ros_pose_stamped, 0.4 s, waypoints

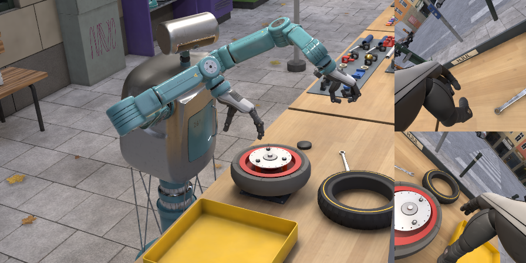R 447 -262 265, 0 0 -100, 100 0 0, 96, tips 15 -12 123, 21 106 124, 4 106 125. L 646 174 203, 0 0 -100, -91 -42 0, 10, tips 17 -29 107, 18 -65 107, 6 -43 74. Base. Camera 1094 -1644 1020, -45 78 -44, 88 47 -8
right_pose: {position: {x: 0.4473, y: -0.2617, z: 0.2654}, orientation: {x: -0.709, y: -0.705, z: 0.000, w: 0.002}}
right_gripper: {position: 0.0960}
right_thumb: {thumb_x: 0.0151, thumb_y: -0.0121, thumb_z: 0.1231}
right_index: {index_x: 0.0212, index_y: 0.1057, index_z: 0.1242}
right_middle: {middle_x: 0.0041, middle_y: 0.1064, middle_z: 0.1253}
left_pose: {position: {x: 0.6460, y: 0.1739, z: 0.2033}, orientation: {x: -0.843, y: 0.537, z: 0.000, w: 0.001}}
left_gripper: {position: 0.0103}
left_thumb: {thumb_x: 0.0175, thumb_y: -0.0290, thumb_z: 0.1067}
left_index: {index_x: 0.0176, index_y: -0.0654, index_z: 0.1073}
left_middle: {middle_x: 0.0063, middle_y: -0.0431, middle_z: 0.0741}
base: {forward: 0.0000, left: 0.0000, turn_left: 0.000}

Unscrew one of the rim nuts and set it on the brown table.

right_pose: {position: {x: 0.4473, y: -0.2619, z: 0.2655}, orientation: {x: -0.709, y: -0.705, z: -0.001, w: 0.002}}
right_thumb: {thumb_x: 0.0150, thumb_y: -0.0120, thumb_z: 0.1231}
right_index: {index_x: 0.0212, index_y: 0.1056, index_z: 0.1243}
left_pose: {position: {x: 0.6459, y: 0.1739, z: 0.2029}, orientation: {x: -0.843, y: 0.537, z: 0.000, w: 0.001}}
left_gripper: {position: 0.0093}
left_thumb: {thumb_x: 0.0176, thumb_y: -0.0290, thumb_z: 0.1069}
left_index: {index_x: 0.0174, index_y: -0.0658, index_z: 0.1077}
left_middle: {middle_x: 0.0063, middle_y: -0.0432, middle_z: 0.0743}
base: {forward: 0.0047, left: -0.0063, turn_left: -0.046}
